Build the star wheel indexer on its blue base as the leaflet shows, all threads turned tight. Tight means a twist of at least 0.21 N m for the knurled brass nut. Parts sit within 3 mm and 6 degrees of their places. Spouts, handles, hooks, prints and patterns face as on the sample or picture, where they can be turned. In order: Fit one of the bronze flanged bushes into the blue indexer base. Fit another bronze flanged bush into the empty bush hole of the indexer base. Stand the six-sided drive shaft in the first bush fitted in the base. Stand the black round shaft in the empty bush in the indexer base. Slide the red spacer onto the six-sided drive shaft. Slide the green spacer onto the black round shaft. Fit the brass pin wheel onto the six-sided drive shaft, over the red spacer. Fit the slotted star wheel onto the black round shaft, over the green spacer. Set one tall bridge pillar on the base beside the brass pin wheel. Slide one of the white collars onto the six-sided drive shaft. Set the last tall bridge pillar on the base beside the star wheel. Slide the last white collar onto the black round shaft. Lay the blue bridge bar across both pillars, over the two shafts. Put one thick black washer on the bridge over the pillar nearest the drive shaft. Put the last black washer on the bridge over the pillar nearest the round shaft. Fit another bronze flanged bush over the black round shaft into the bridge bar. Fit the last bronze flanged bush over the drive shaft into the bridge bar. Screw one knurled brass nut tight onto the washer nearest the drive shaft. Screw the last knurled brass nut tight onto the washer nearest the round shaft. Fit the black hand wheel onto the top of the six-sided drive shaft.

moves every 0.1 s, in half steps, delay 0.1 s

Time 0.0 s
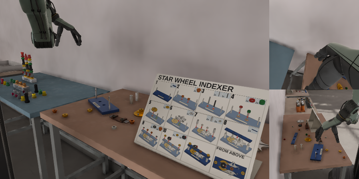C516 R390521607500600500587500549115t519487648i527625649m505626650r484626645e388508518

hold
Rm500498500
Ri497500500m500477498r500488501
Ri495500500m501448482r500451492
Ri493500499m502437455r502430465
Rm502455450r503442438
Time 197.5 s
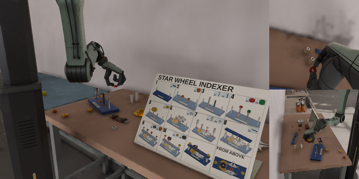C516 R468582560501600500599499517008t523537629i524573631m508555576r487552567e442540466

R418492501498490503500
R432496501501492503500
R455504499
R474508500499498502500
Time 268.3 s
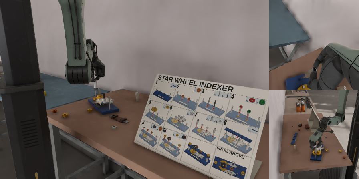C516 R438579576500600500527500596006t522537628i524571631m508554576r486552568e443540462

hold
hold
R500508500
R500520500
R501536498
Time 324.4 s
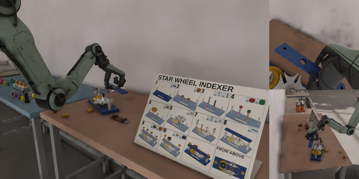C516 R469583548501600500587499549017t522531629i523580630m508554576r486552568e411569463

R432490508
R448498506
R468504505
R483506503500502500500
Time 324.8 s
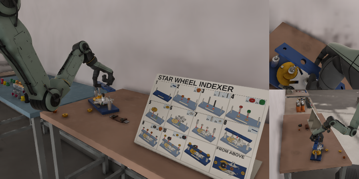C516 R454581550500600500588500548017t522531629i523580630m508553576r486552568e405569463

hold
hold
R499498502
hold
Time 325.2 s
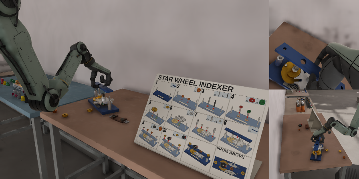C516 R451582550500600500588500547017t522531629i523580630m508554576r486552568e404570463

hold
hold
R500508500
R500518500
R500526500
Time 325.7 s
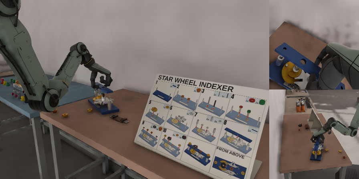C516 R451583551500600500588500548017t522531629i523580630m508554576r486552568e404570462

R500526500
R499522497
R499516497
R500508500
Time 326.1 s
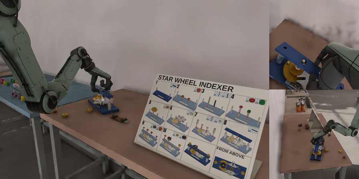C516 R451589550500600500588500548017t522531629i523580630m508554576r486552568e403571460

R500502500
hold
hold
R501506498
R502512497
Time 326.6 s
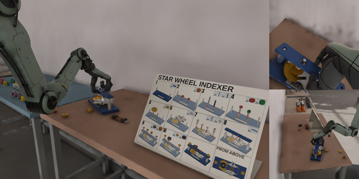C516 R451590550500600500588500548017t522531629i523580630m508554576r486552568e403571459

R503512499
R501508503
R501506503
R498506503
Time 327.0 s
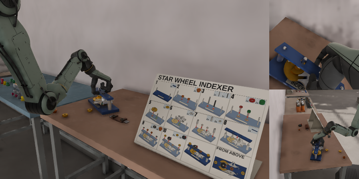C516 R451592550500600500588500548017t522531629i523580630m508554576r486552568e403571458

R497506501
hold
R499506497
R499508497
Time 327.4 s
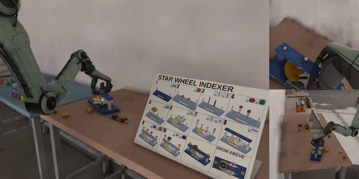C516 R451592551500600500588499547017t522531629i523580630m508554576r486552568e403571458

R499510497
R502504501
hold
hold
